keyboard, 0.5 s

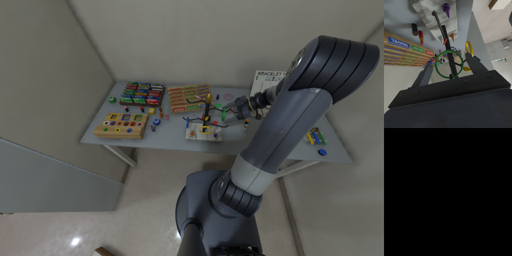R 178 535 428, -76 65 6, -8 0 -100, 84. Base. Camera 742, 0 84 54, 100 0 0

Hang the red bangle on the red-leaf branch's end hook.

> d42 r7 w18 k1 l8
